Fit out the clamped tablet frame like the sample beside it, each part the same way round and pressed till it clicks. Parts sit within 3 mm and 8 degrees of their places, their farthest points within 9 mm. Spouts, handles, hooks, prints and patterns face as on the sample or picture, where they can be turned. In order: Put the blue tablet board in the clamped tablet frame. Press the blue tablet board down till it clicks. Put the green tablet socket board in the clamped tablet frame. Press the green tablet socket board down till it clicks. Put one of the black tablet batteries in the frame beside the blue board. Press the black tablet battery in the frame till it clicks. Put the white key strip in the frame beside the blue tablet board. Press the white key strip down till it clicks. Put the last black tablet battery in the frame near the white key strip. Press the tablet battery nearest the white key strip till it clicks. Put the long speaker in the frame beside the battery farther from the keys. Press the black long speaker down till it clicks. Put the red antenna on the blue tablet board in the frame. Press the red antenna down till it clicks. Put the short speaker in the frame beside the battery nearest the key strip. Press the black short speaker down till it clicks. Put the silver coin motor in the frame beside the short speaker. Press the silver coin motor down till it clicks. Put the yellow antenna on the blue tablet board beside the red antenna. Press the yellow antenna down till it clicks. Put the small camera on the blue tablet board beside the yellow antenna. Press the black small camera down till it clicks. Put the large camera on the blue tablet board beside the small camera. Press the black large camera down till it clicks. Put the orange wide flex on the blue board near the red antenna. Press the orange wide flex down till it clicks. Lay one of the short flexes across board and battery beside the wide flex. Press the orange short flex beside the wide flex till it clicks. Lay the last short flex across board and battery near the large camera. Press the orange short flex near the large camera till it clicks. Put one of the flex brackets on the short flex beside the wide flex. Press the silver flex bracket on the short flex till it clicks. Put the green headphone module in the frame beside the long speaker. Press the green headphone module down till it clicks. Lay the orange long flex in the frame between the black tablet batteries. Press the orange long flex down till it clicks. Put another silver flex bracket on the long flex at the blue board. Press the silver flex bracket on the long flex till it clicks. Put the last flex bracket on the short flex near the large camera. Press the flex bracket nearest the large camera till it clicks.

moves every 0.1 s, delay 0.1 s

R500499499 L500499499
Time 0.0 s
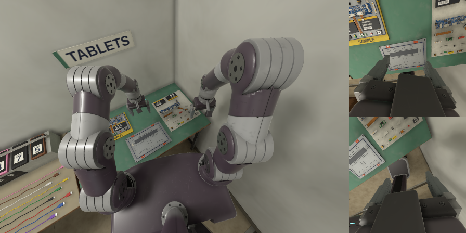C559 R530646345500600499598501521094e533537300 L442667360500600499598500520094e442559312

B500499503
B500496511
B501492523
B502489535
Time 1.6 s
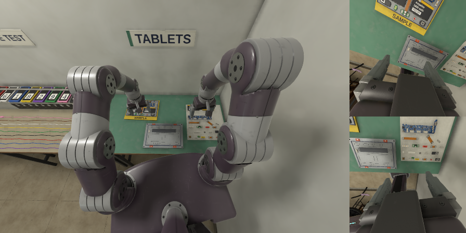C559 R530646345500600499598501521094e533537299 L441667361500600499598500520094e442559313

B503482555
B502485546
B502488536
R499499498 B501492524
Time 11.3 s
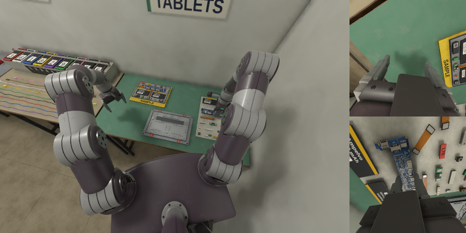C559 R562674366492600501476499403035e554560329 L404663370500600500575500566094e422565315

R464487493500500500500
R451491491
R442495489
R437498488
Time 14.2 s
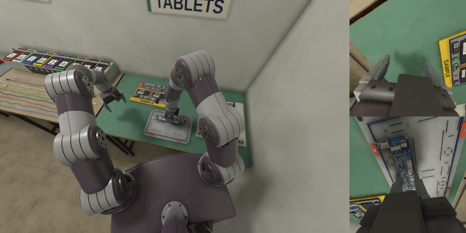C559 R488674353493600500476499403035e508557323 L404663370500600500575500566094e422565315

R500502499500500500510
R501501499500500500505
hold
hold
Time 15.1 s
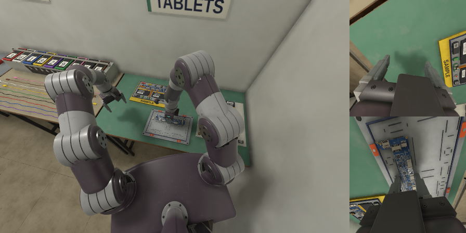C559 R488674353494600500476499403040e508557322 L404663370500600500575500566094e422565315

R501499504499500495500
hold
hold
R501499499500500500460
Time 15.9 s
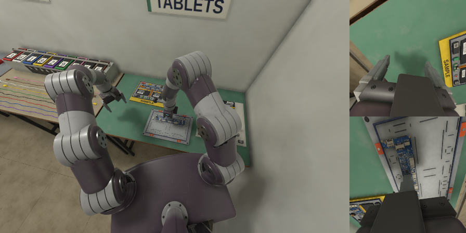C559 R488673355500600498476499403000e506558323 L404663370500600500575500566094e422565315

R501505498
R502510497
R502512496
R502512497
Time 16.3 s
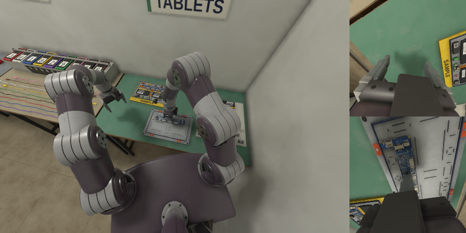C559 R488675354500600498476499403000e506559324 L404663370500600500575500566094e422565315

R502513496
hold
hold
hold
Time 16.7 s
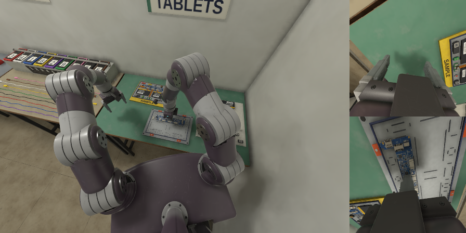C558 R488676355500600500476500403000e506559325 L404663370500600500575500566094e422566316

R502507498
R501502498
R501497499
R501491499500499500532
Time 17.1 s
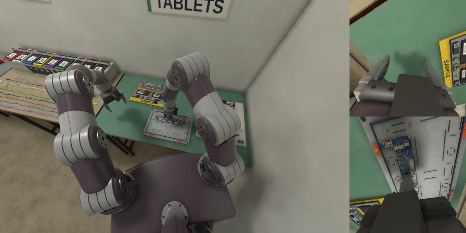C559 R488675354500600499476499403000e506559324 L404663370500600500575500566094e422565316

R503486499500497500500
R505485498500494500500
R510488498500488500500
R515490498500481500500
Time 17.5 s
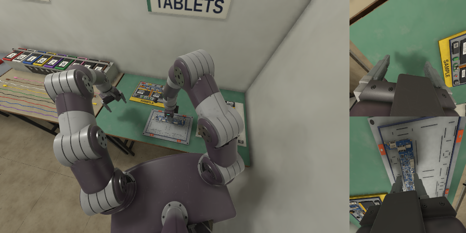C559 R490670354500600499482499402032e508556322 L404663370500600500575500566094e422565315

R521494497500473500500
R526496497500467500500
R531498496500460500500
R535499495500455500500
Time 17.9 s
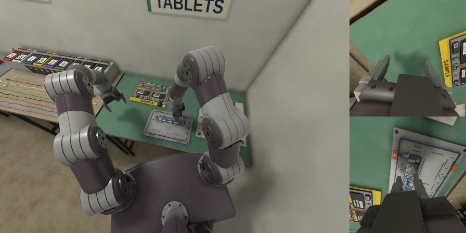C559 R499668353500600499524499403032e513552320 L404663370500600500575500566094e422565315

R538500495500451500500
R539500494500449500500
R539499495500449500500
R540499495500449499500
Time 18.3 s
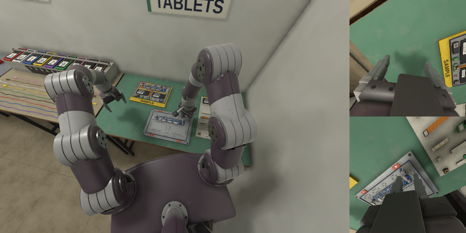C559 R515668351499600499582500443032e522550320 L404663370500600500575500566094e422565315

R539500495500449499500
R539500494500449499500
R539499494500449499500
R539499494500450500500
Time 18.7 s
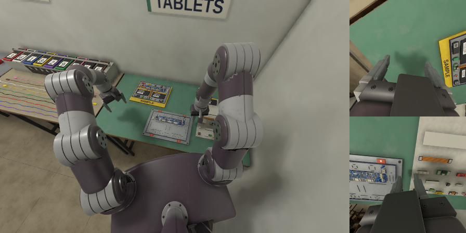C559 R531668349499600499599501514032e531549320 L404663370500600500575500566094e422565315

R539500495500450500500
R538500495501451499500
R534500496501456499500
R529500496500463499500
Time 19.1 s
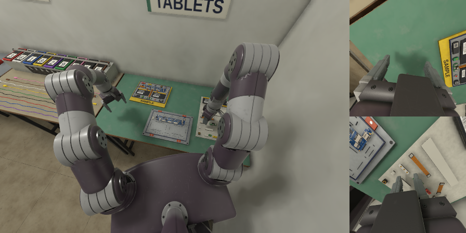C559 R546668347498600499565502576032e541549319 L404663370500600500575500566094e422565315

R523501497500470499500
R518503497500477499500
R512505498500484499500
R507505499500490499500
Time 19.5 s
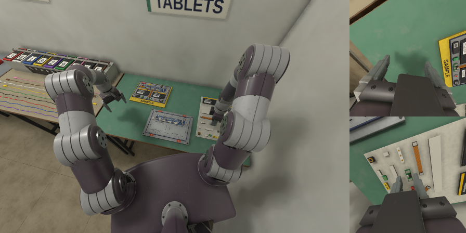C559 R555670346499600499530502595032e547549318 L404663370500600500575500566094e422565315

R504505499
R501505499
R500503499501500500500
hold
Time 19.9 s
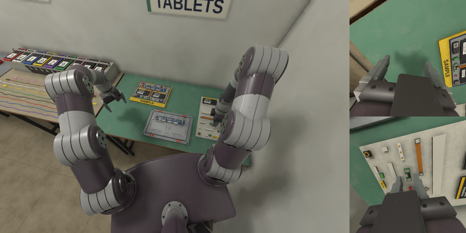C559 R557672346499600499525501597032e549551320 L404663370500600500575500566094e422565315

R500499499500500500500
hold
hold
hold
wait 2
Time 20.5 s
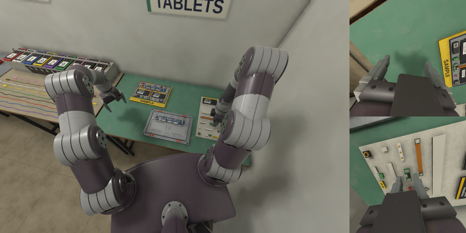C559 R557672346499600499524501597032e549551320 L404663370500600500575500566094e422565315

R499499498
hold
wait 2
R499506500
R498512501
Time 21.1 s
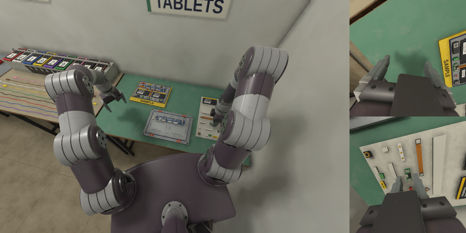C559 R557672345499600499524501597032e549551320 L404663370500600500575500566094e422565315

R499511500
R500507500501500500478
hold
hold
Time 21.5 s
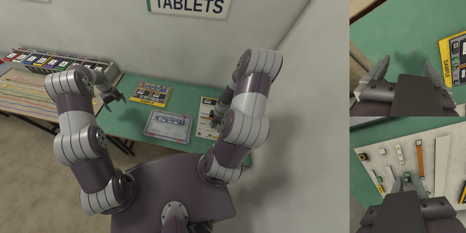C559 R556677346499600499524501597017e549555323 L404663370500600500575500566094e422565315

hold
R500499499
R500495499500500500494
R499491499
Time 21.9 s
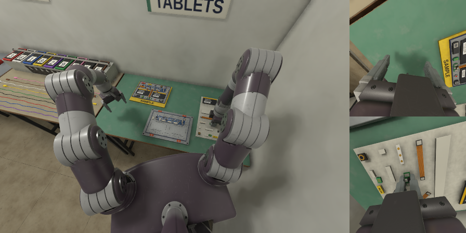C559 R556677346499600499524501597015e549555323 L404663370500600500575500566094e422565315

R495486498
R488484496
R477485494
R465488491
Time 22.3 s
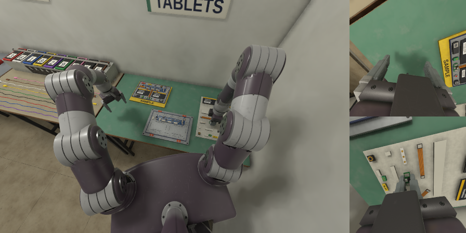C559 R553671345500600500524500597015e547551320 L404663370500600500575500566094e422565315

R452492488
R442495486e465493496 Le500502501
R438498485
R437499484
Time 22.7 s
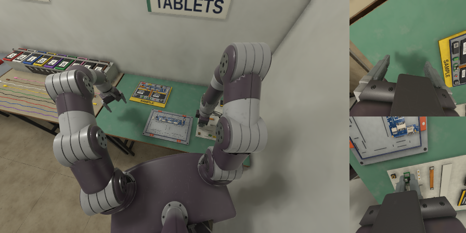C559 R532668341501600500525500597015e535547316 L404663370500600500575500566094e422566315

R436500483
R436499483
R437500484
R440501484
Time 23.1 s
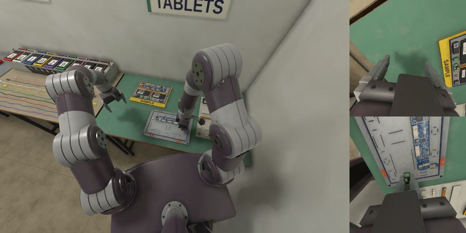C559 R506668334502600500524500597015e518547312 L404663370500600500575500566094e422566315

R448503486
R457505488
R470508491
R482509495
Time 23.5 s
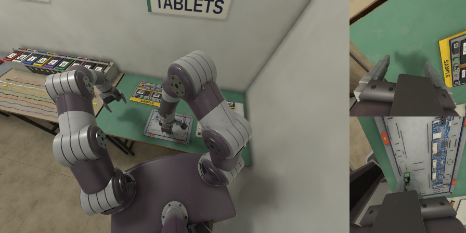C559 R486670329501600500524500597015e505549309 L404663370500600500575500566094e423566315

R492508498
R498506498
R500503499
hold
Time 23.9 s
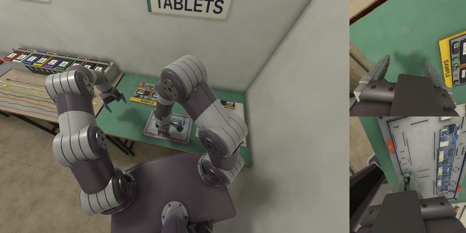C559 R482673328500600499524501597015e500552309 L404663370500600500575500566094e423566315

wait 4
R502499499
hold
hold
hold
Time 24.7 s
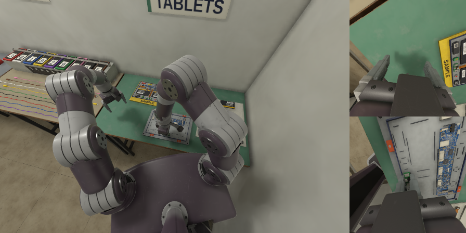C559 R483674328500600499524501597015e501552310 L404663370500600500575500566094e423566315

R500503500
R499506500
R500506500
R501504499500500500510
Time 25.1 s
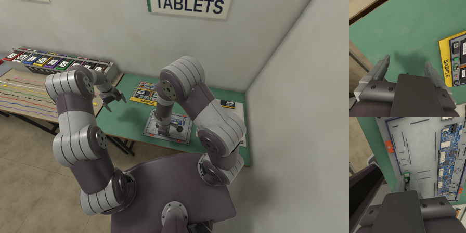C559 R482675329500600499524501597015e500554311 L404663370500600500575500566094e422566315

R501501499500500500505
hold
R501497499
R501495499
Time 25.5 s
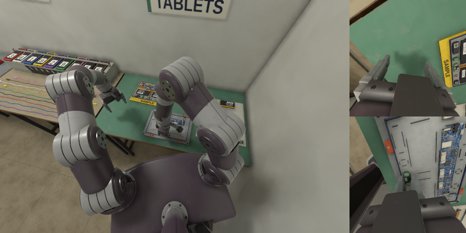C559 R482676329500600499524501597020e499554311 L404663370500600500575500566094e422566315

R500495499
R500497498
hold
hold
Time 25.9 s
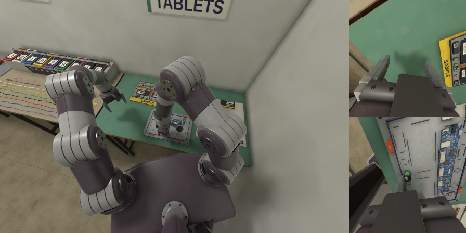C559 R482674328500600499524501597020e500553310 L404663370500600500575500566094e422566315

R501499500500500500480
hold
hold
hold
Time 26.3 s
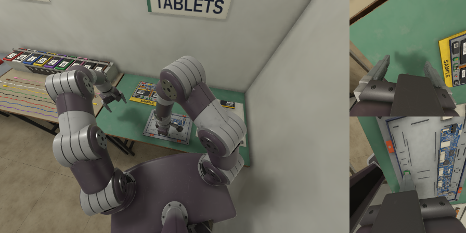C559 R482674329500600499524501597000e500553310 L404663370500600500575500566094e422566315

R500500499
R501503499
R502506498
R502508498
R503510498
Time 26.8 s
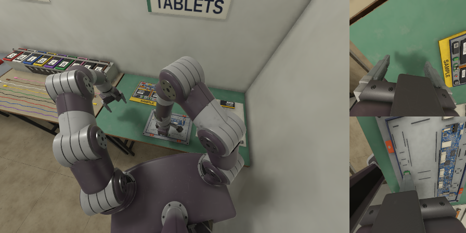C559 R482675329500600499524501597000e499554311 L404663370500600500575500566094e423566315

R503511498
hold
hold
hold
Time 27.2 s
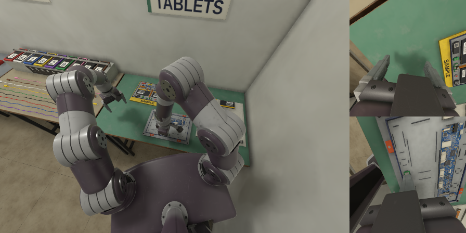C558 R482676329500600500524500597000e499554312 L404663370500600500575500566094e422566316

R502507498
R502503498
R501497499
R502492499500500500540
R504487502500500500540
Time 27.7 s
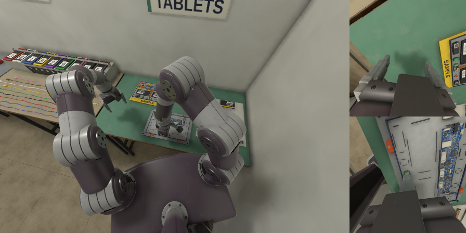C559 R482675328500600499524501597000e500554310 L404663370500600500575500566094e423566315

R508486506500500500540
R514487513500500500533
R522490520
R531494528
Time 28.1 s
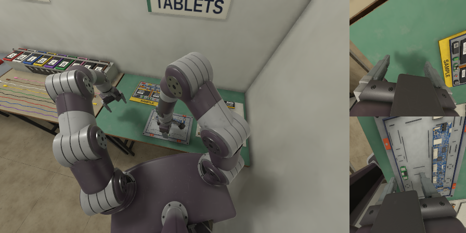C559 R486670332500600499524501597072e504550310 L404663370500600500575500566094e423566315

R537497534
R543499540
R547499543
R549500544
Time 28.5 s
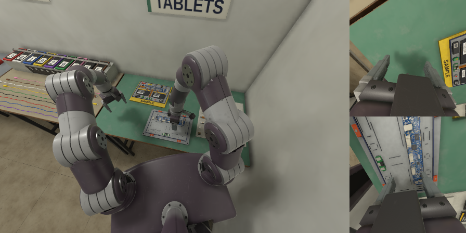C559 R500668345499600498524502597072e514550317 L404663370500600500575500566094e422566315

R549500544
R549500545
R548500544
R549500544
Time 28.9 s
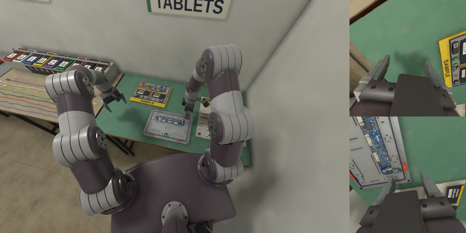C559 R520668364499600498524502597072e526554327 L404663370500600500575500566094e422566315

R549500544
R545500541
R541500538
R534502531
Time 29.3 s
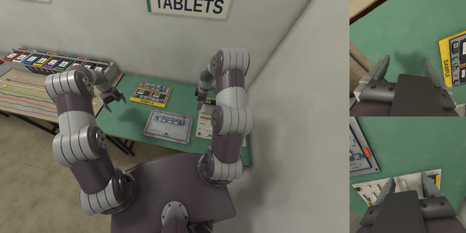C559 R539669382499600498524502597072e537562335 L404663370500600500575500566094e422565315

R527503524
R518504516
R510505509
R504505504
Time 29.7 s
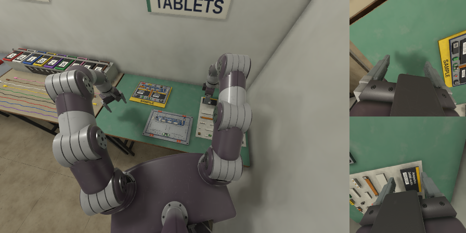C559 R551670393499600498524502597072e544569340 L404663370500600500575500566094e422565315

R501505501
hold
hold
hold
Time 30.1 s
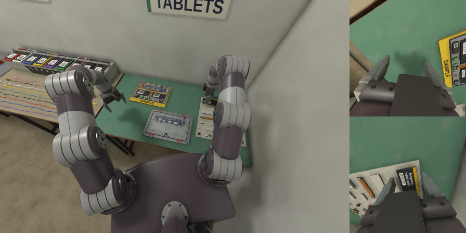C559 R552672394499600499524501597072e544571342 L404663370500600500575500566094e422565315

hold
R500499499
hold
R499499499
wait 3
R499505498
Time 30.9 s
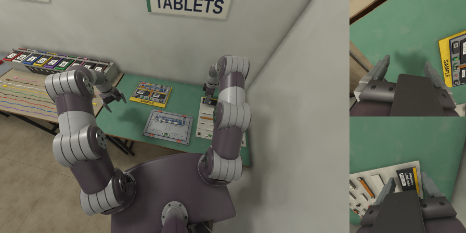C559 R552672394499600499524501597072e544571342 L404663370500600500575500566094e422565315

R499511497
R499511498
R500507499500499500478
hold
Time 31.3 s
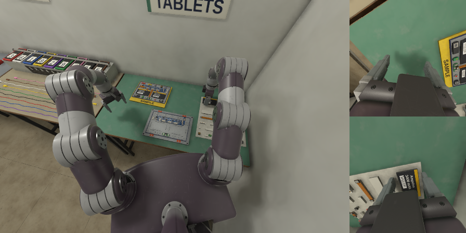C559 R552676394499600499524501597072e544573343 L404663370500600500575500566094e422565315

hold
hold
hold
R499495499500500500492
R499490499
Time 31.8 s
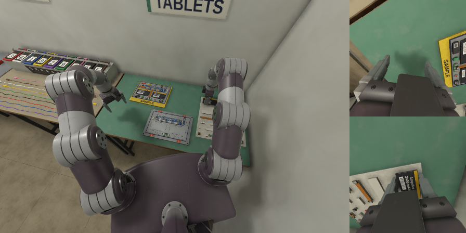C559 R552676394499600499523501597056e544574343 L404663370500600500575500566094e422565315

R497486497
R492485495
R485486490
R478488486
